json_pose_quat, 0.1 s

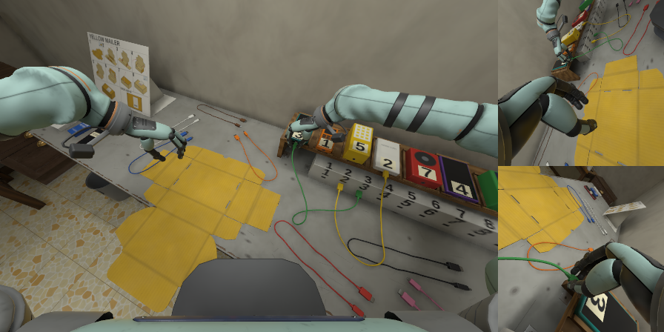R 512 -155 126, 0 0 -100, 40 92 0, 8, tips 13 28 105, 20 48 105, 5 48 105. L 388 195 217, 0 0 -100, -37 93 0, 28, tips 13 -19 104, 20 -59 105, 5 -60 105. Base. Head 0 48. Camera 122 0 536, 59 0 -81, 0 -100 0
{"right": {"position": [0.512, -0.155, 0.126], "rotation": [0.001, 0.206, 0.979, -0.001], "gripper": 0.008, "thumb": [0.013, 0.028, 0.105], "index": [0.020, 0.048, 0.105], "middle": [0.005, 0.048, 0.105]}, "left": {"position": [0.388, 0.195, 0.217], "rotation": [0.001, -0.187, 0.982, -0.001], "gripper": 0.028, "thumb": [0.013, -0.019, 0.104], "index": [0.020, -0.059, 0.105], "middle": [0.005, -0.060, 0.105]}, "base": [0.000, 0.000, 0.000], "head": [-0.001, 0.839]}

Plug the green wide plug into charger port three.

{"right": {"position": [0.515, -0.156, 0.127], "gripper": 0.000, "thumb": [0.015, 0.045, 0.099], "index": [0.018, 0.039, 0.102], "middle": [0.005, 0.040, 0.101]}, "left": {"middle": [0.005, -0.059, 0.105]}, "base": [0.000, 0.000, 0.001]}
